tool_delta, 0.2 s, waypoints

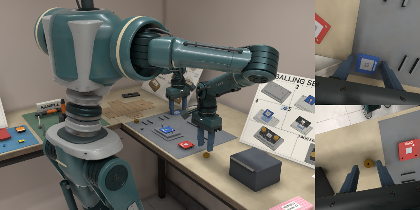R 161 588 1137, -1 100 0, -54 0 84, 40. L 86 626 1568, 0 100 0, -83 0 -56, 60. Base. Camera 638, -1 35 93, 100 2 0

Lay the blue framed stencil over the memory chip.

R499500500500500500500 L500500507500500500499 B500500500
